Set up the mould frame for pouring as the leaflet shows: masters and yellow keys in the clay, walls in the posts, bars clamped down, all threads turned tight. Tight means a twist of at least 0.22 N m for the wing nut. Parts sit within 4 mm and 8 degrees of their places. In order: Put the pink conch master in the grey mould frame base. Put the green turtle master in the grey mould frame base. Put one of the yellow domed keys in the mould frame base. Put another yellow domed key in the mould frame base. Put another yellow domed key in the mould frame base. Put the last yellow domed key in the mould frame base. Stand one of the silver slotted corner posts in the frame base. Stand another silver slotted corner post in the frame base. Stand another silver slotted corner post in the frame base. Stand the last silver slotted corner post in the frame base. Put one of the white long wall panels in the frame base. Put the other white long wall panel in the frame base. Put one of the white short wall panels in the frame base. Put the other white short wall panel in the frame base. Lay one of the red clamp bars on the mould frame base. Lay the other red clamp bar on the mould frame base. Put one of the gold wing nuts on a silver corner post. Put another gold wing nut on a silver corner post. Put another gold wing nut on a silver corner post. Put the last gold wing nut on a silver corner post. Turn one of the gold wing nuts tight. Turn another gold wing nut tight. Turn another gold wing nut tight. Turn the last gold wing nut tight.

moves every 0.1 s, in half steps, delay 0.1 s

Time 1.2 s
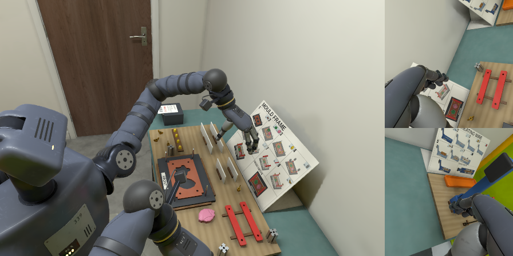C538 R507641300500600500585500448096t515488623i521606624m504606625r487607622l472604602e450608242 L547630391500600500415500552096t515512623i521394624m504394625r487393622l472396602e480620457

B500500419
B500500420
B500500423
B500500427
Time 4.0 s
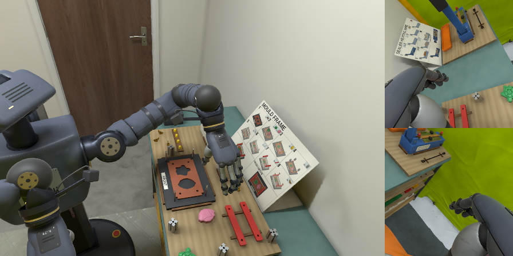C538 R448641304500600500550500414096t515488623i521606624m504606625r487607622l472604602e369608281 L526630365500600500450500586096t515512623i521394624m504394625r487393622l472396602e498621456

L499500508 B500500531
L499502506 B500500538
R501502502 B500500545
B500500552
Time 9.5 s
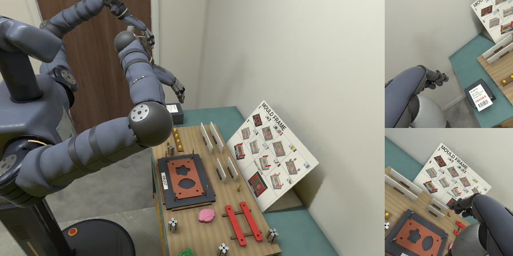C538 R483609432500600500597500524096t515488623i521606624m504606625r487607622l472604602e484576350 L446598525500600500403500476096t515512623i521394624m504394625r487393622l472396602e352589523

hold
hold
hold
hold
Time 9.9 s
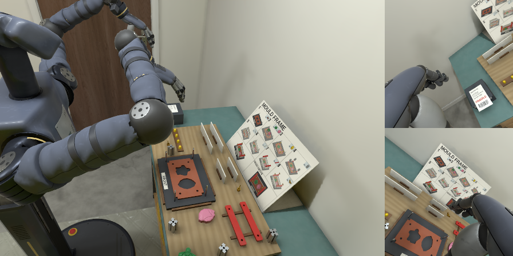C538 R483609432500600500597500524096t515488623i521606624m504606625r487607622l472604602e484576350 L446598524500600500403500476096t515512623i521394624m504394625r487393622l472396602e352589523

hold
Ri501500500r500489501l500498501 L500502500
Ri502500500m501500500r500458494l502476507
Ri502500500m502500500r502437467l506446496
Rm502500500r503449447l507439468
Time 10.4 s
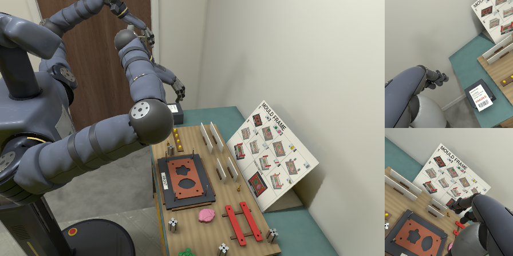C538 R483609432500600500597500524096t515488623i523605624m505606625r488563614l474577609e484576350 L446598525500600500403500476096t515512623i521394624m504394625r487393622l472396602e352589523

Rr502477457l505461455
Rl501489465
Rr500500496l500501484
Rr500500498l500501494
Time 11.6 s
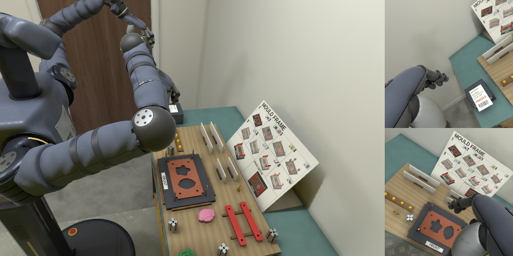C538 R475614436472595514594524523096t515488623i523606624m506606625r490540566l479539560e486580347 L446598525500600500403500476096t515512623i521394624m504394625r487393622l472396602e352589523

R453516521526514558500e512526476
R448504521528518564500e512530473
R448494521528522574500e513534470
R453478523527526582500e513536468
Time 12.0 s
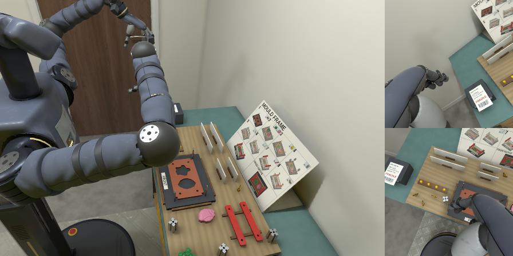C538 R463614442436567537576561520096t515488623i523606624m506606625r490540566l479539560e489587341 L446598525500600500403500476096t515512623i521394624m504394625r487393622l472396602e352589523

R461462525528532589500e512540466
R477446525526538598500e511546462
R498434521522544606500e508548461
R525424516519546611500e506548458
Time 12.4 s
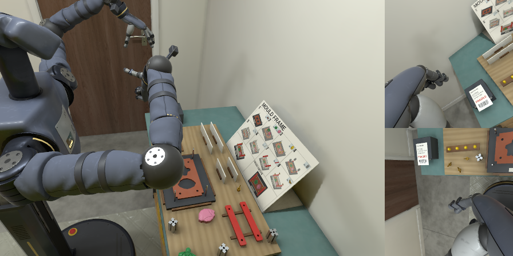C538 R457601449425505566524595521096t515488623i523606624m506606625r490540566l479539560e491596334 L446598525500600500403500476096t515512623i521394624m504394625r487393622l472396602e352589523

R554422512517548618500e503550455
R586430505513552623500e501552454
R618446496509552628500e497552457
R644470484507552632500e494552452
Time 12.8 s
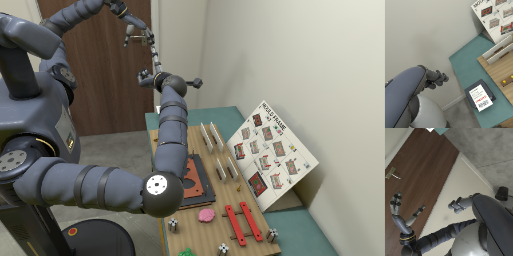C538 R476583451479449583450579535096t515488623i523606624m506606625r490540566l479539560e491607324 L446598525500600500403500476096t515512623i521394624m504394625r487393622l472396602e352589523

R662500472506552634500e492550453
R671534458504552635500e488550454
R672570445503552636500e485544454
R659604432503550633500
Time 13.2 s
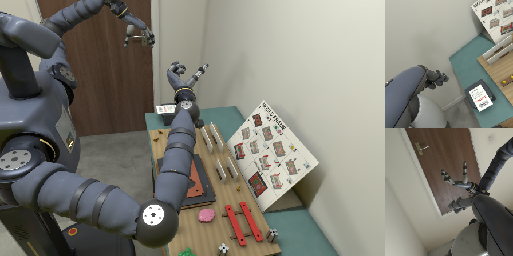C538 R515589442559467574423507564096t515488623i523606624m506606625r490540566l479539560e489617314 L446598525500600500403500476096t515512623i521394624m504394625r487393622l472396602e352589523

R639632422502550632500
R614654411502550629500
R583668404500552623500e476534458
R552672403498550617500e474534459
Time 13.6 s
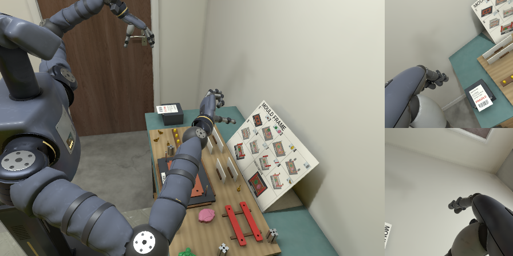C538 R541623422580539546475452584096t515488623i523606624m506606625r490540566l479539560e484625305 L446598525500600500403500476096t515512623i521394624m504394625r487393622l472396602e352589523

R523656405497548605500
R506620408494546585500
R495584414489540566500e482504473
R486566418488534557500e483500475
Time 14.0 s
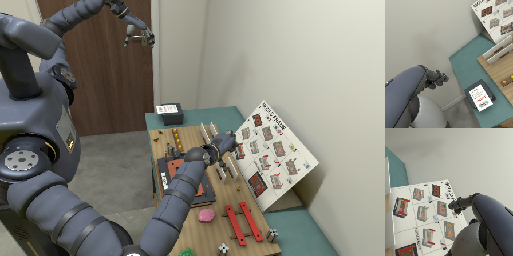C538 R542652401549584521535458584096t515488623i523606624m506606625r490540566l479539560e479629297 L446598524500600500403500476096t515512623i521394624m504394625r487393622l472396602e352589523

R477556427489530551500e485498476
R473548435488526544500e487496480
R469542443487522540500e489500486
R470534450489520536500
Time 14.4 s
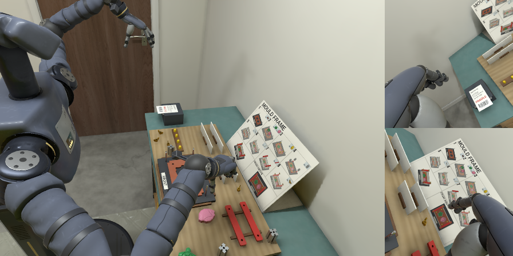C538 R535663386520598507562482576096t515488623i523606624m506606625r490540566l479539560e475629293 L446598524500600500403500476096t515512623i521394624m504394625r487393622l472396602e352589523

R471526459492516529500
R476520468493512523500
R482514476493508518500
R488510484496506511500
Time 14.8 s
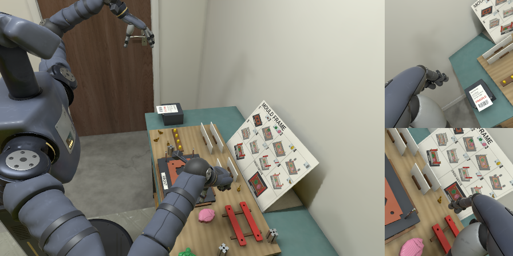C538 R529667379503600501571498570096t515488623i523606624m506606625r490540566l479539560e474628290 L446598524500600500403500476096t515512623i521394624m504394625r487393622l472396602e352589523

R494506492499502506500
hold
hold
hold
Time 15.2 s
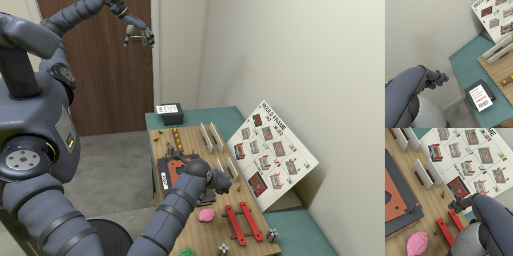C538 R529668378500600500572500569096t515488623i523606624m506606625r490540566l479539560e473628290 L446598525500600500403500476096t515512623i521394624m504394625r487393622l472396602e352589523

hold
hold
R500504500
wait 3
R500518500t500507501i500492501m500492500
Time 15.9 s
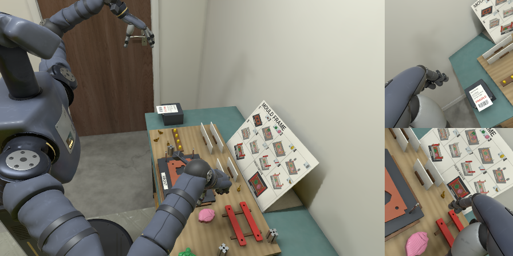C538 R529668378500600500572500569096t515488623i523606624m506606625r490540566l479539560e473628290 L446598525500600500403500476096t515512623i521394624m504394625r487393622l472396602e352589523

R500536500t500510501m500490500
R500556500t500508501i501493501m500495500
R500568500t500502500i501499500
R499574498t500507501i500496500m500497500r500500499l500500499
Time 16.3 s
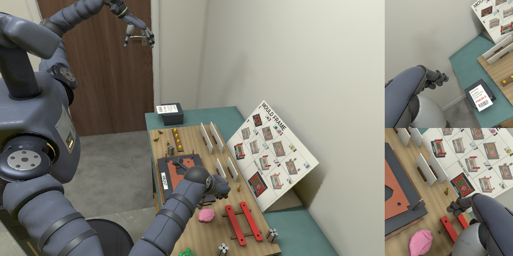C538 R529679378500600500572500570086t515497624i524597626m506599625r490540566l479539560e472633290 L446598525500600500403500476096t515512623i521394624m504394625r487393622l472396602e352589523

R499568498t500501500i500499500m500497500r501500500
R500554500t500506501i500498500m500497500r500500499
R498538501t500498500i500501500r500500501
R500520500l500500501
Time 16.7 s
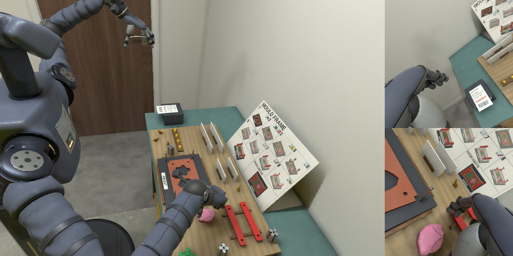C538 R528690378500600500572500570079t515501625i524595626m506596625r490540566l479539559e471637291 L446598524500600500403500476096t515512623i521394624m504394625r487393622l472396602e352589523

hold
hold
hold
R498514501500502500500t500501500i500499500m500499500r500500499
R498528501t500511501i500494501m500494500r500500498l501501498
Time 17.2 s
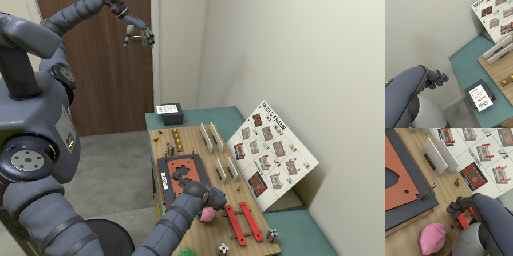C538 R529691378500600500572500569082t515499625i524596626m506596625r490540567l478539560e471638291 L446598525500600500403500476096t515512623i521394624m504394625r487393622l472396602e352589523

R498536501t500502500i500498500m500498500r500500499l500500499
R500538500t500512501i500493501m500493500r500500498l500501498
R500534500t500495499i500502499m500502500r500500501l500500501
R500528500
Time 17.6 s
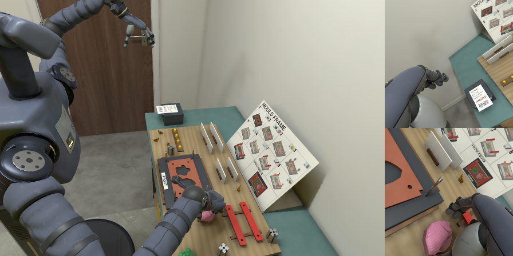C538 R528698378500600500572500569068t515507626i524590626m506590625r490540565l478539558e471641292 L446598525500600500403500476096t515512623i521394624m504394625r487393622l472396602e352589523

R500516500
hold
R500502500
hold
Rt500503500i500495500m500496500
Rt500504500i500494500m500495500
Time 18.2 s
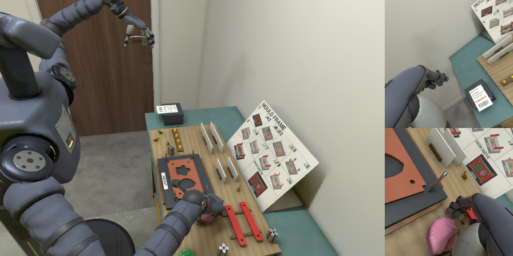C538 R528701378500600500572500569077t515501625i524593625m506593625r490540566l479539560e471642292 L446598525500600500403500476096t515512623i521394624m504394625r487393622l472396602e352589523

Rt500504500i500494500m500495500
Rt500504500i500494500m500495500
Rt500504500i500494500m500495500
Rt500504500i500494500m500495500
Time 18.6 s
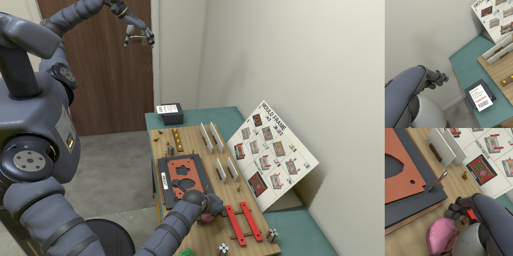C538 R528701378500600500572500569066t515505625i524584625m506587625r490540566l479539560e471642292 L446598525500600500403500476096t515512623i521394624m504394625r487393622l472396602e352589523

Rt500499500i500495500m501500500
Ri500495500m500501500
Rt500501500i500500501m500499500
Rt500509500i500498500m500496499r500500499l500500499
Rt501517500i499495500m500492499r500500497l501500497
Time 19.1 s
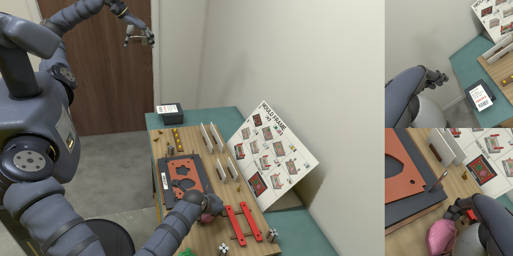C538 R528701378500600500572500569064t515504624i524581626m506586625r490540566l479539560e471642292 L446598525500600500403500476096t515512623i521394624m504394625r487393622l472396602e352589523

Rt501519499i499491499m500491499
R500500500r500500497
R500488500t500518499i499490499m500490499r500500497l501500498
R500474500t500517499l500500498
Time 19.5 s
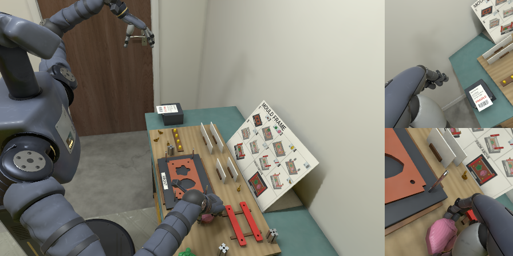C538 R528701378500600500572500569060t516508625i524580626m506586625r490540563l479539557e471641292 L446598524500600500403500476096t515512623i521394624m504394625r487393622l472396602e352589523

R500464500r500500497l500500498
R500462500r500500497l500500498
R500462500
R498460501498502501500r500501497l500501498
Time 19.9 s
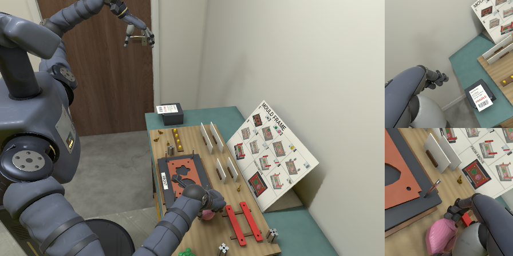C538 R528693378500600500572500569060t515507625i524580626m506585625r490540559l479539554e471638291 L446598525500600500403500476096t515512623i521394624m504394625r487393622l472396602e352589523

R495458506
R492454513500504500500
R485454526500508500500r499501499l500501499
R477456543500512500500e524488525
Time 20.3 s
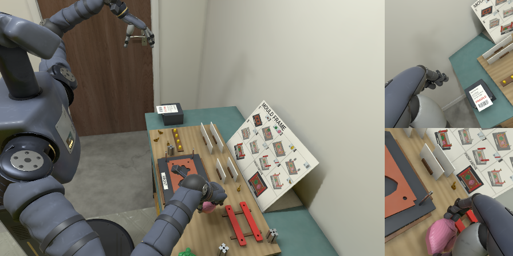C538 R527683380500600500574500567060t515507625i524580626m506585625r490541557l479540552e473636292 L446598524500600500403500476096t515512623i521394624m504394625r487393622l472396602e352589523

R464468562500518500500e531496541
R456484578500522500500r500502499l500501499e536508558
R452494586500526500500
R451504587500526500500t500518498m500490498
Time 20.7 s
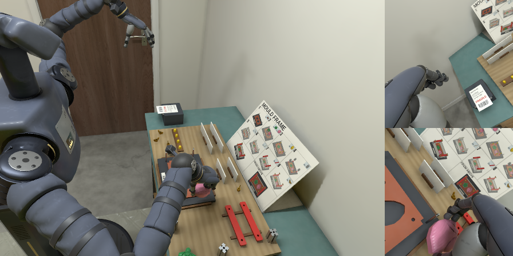C538 R519677394500600500583500556059t515508625i523579626m506584625r490543556l478542551e480637304 L446598524500600500403500476096t515512623i521394624m504394625r487393622l472396602e352589523

R453524581500524500500
R459544569500520500500
R473560548500514500500
R487570525500508500500e496530531
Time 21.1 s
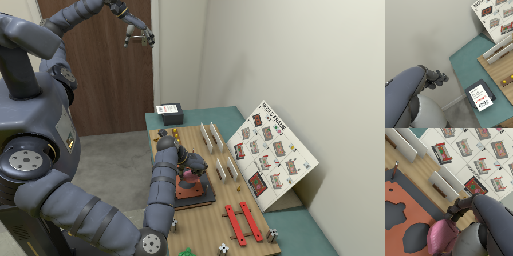C538 R510683411500600500591500541058t515508624i523579626m506584625r490543556l478542551e484646320 L446598525500600500403500476096t515512623i521394624m504394625r487393622l472396602e352589523

R494562509
R498544501
R499522498500500500500
R499508498
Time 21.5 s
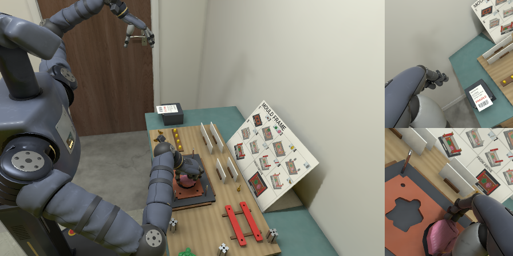C538 R509694413500600500592500539058t515508624i523579626m506584625r490543556l478542551e482649322 L446598524500600500403500476096t515512623i521394624m504394625r487393622l472396602e352589523

hold
hold
hold
R500504500500494500500
R500504500500490497500
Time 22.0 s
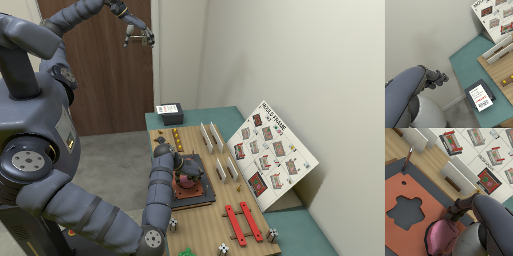C538 R509694413500600500592500539058t515508624i523579626m506584625r490543556l478542551e482649321 L446598525500600500403500476096t515512623i521394624m504394625r487393622l472396602e352589523

R500506503500488497500
R500506503500488497500
R498508501500490500500
R500512500500494500500
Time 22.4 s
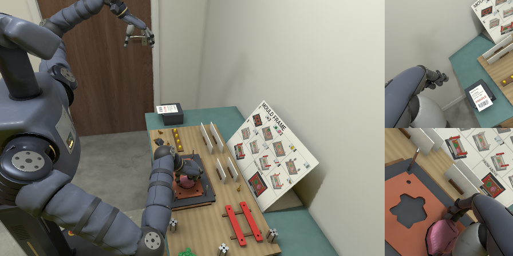C538 R509695413502600500588499547058t515508624i523579626m506584625r490543556l478542551e482649320 L446598525500600500403500476096t515512623i521394624m504394625r487393622l472396602e352589523

R500514500
R500512500
hold
R500504500
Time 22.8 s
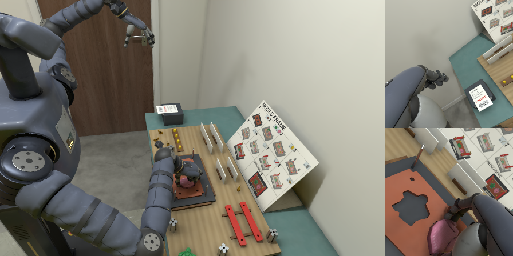C538 R509697413501600500587499549058t515508624i523579626m506584625r490543556l478542551e482650320 L446598525500600500403500476096t515512623i521394624m504394625r487393622l472396602e352589523

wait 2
Rt500509500i500496500m500495500
Rt501500500i500499500m500499500
Rt500498500i500502500m500501500
Rt500498500i500503500m500503500
Rt500497500i500504500m500504500
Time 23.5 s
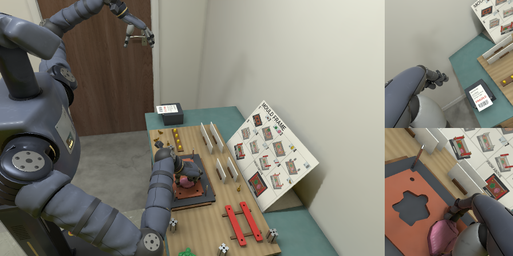C538 R509697413502600500587499549062t515506624i524580626m506585625r490543556l478542551e481650320 L446598525500600500403500476096t515512623i521394624m504394625r487393622l472396602e352589523

Rt500493500i500513500m500508500r500499502l500499501
Rt500491500m500509500r500500504l501497503
Rt500492500i500510500m500508500r500499504l500499504
Rt500499500i500503500m500506500r500497504l501499503
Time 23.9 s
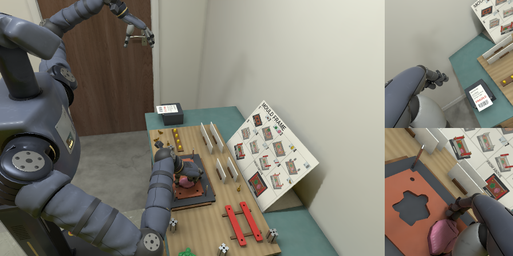C538 R509697413502600500587499549080t515498624i524592626m506593625r490543559l478540553e481650320 L446598525500600500403500476096t515512623i521394624m504394625r487393622l472396602e352589523

Rt500503500m500501500r500498507l501499506
Rt500507501i500497500m500496500r500499505
Rt500513501i500494500m500492500r500501500l500500501
Rt500518501i499491500m500489499r500500497l501500497
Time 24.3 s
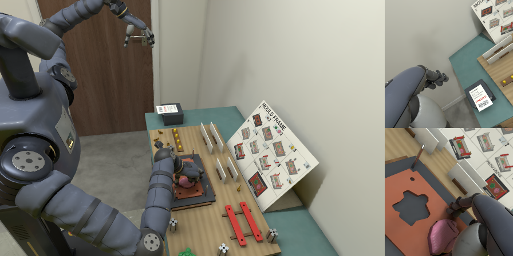C538 R509697413502600500587499549079t515500625i524592626m506594625r490540565l479539559e481650320 L446598525500600500403500476096t515512623i521394624m504394625r487393622l472396602e352589523

Rr500500497
R502498499t500494499i500505499m500505500r500500502l500500502
R502484499t500489499m500507501r500500502l500500502
R501468502t500488498i501507500m500507501r500500502
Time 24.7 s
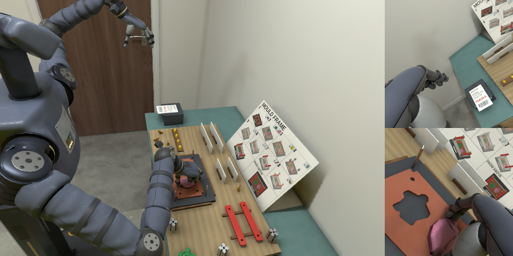C538 R509696413501600500587499549068t515506625i523589625m506590625r490541563l479539557e482649320 L446598525500600500403500476096t515512623i521394624m504394625r487393622l472396602e352589523

R500462500t500496499m500502500r500500502l500500502
R499460496500498500500e512470496
R501456492500494500500t500502501
R501454482500488500500
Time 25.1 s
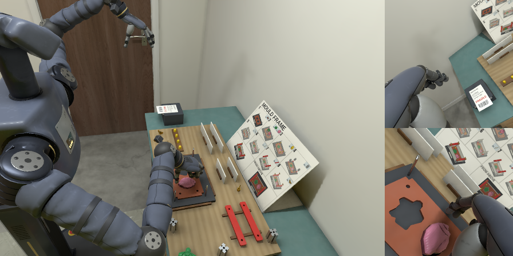C538 R509688413502600500587499549080t515499624i524594626m506594625r490541566l479539560e484644318 L446598525500600500403500476096t515512623i521394624m504394625r487393622l472396602e352589523

R500452467500482500500t500501500
R502458446500470500500
R503472425500456500500
R504486406500448503500
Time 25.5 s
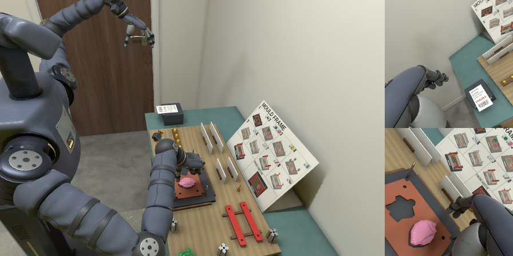C538 R509678404502600500576499564078t515500624i524594626m506594625r490541566l479539560e480637304 L446598525500600500403500476096t515512623i521394624m504394625r487393622l472396602e352589523

R503496398500442503500
R503500395500440503500
R505502394501440502500
R506502395501440502500
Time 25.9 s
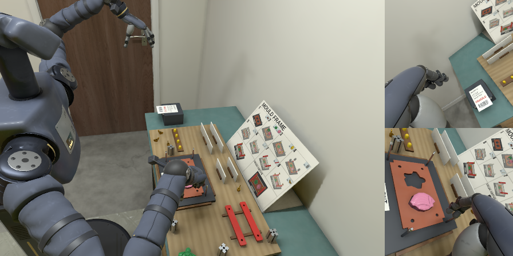C538 R510676382501600500543500590078t515500624i524594626m506594625r490541566l479539560e468630284 L446598524500600500403500476096t515512623i521394624m504394625r487393622l472396602e352589523

R506502395498440501500
R506502395498438501500
R505502394501438502500
R504508396500440503500
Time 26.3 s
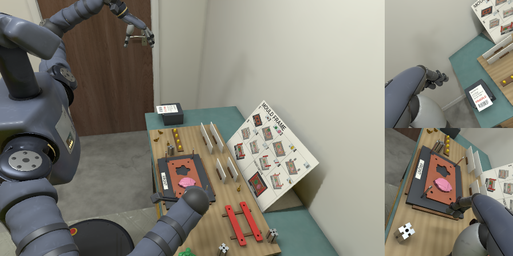C538 R511676359501600500499500600078t515500624i524594626m506594625r490541566l479539560e460627276 L446598524500600500403500476096t515512623i521394624m504394625r487393622l472396602e352589523

R504520402500442503500
R503540418498452501500e500500500
R501562442498466501500
R501564464498480501500
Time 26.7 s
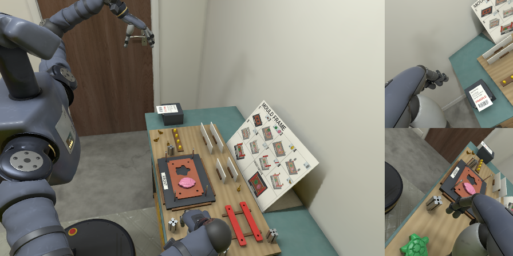C538 R511681340501600501462500592078t515500624i524594626m506594625r490541566l479539560e459627276 L446598524500600500403500476096t515512623i521394624m504394625r487393622l472396602e352589523

R499554486498490501500
R500534497
R500516500
hold
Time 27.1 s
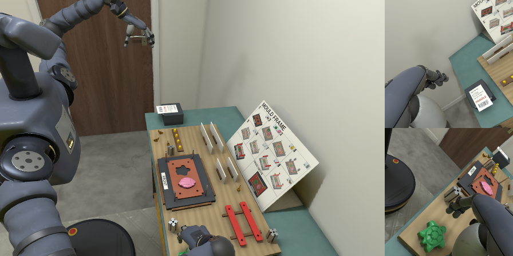C538 R511691337500600500456500590078t515500624i524594626m506594625r490541566l479539560e460630277 L446598524500600500403500476096t515512623i521394624m504394625r487393622l472396602e352589523

hold
R498516501t500504500i500497500m500496500
R497528502500502500500t500505501i500499500m500498500
R495536504t500511501i500497500m500495500r500500498l500501498
